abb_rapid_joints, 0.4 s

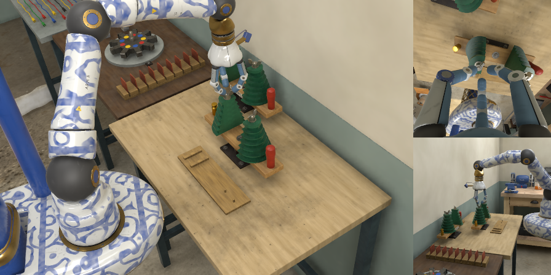R joints -71 40 -58 84 35 75 96, 478 285 212, 0 0 -100, 6 -100 0, 22, tips 0 -19 146, 16 10 147, -16 9 146. Torso joints 534. Base. Camera 257 -822 1040, 10 74 -67, 97 -21 -10
MoveAbsJ [-70.8,40.2,-58.0,84.1,34.6,74.6,96.4], vmax, fine, tool0;
g_MoveTo 21.5;
Set_thumb [0.0,-18.9,146.4];
Set_index [16.0,9.9,147.1];
Set_middle [-16.4,8.9,146.5];
Set_torso [534.1];
Set_base [0.0,0.0,0.0];

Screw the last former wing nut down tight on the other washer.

MoveAbsJ [-65.2,35.6,-46.4,84.1,26.4,71.5,51.0], vmax, fine, tool0;
g_MoveTo 21.8;
Set_thumb [0.0,-19.1,146.3];
Set_index [16.1,9.9,147.1];
Set_middle [-16.2,9.6,146.3];
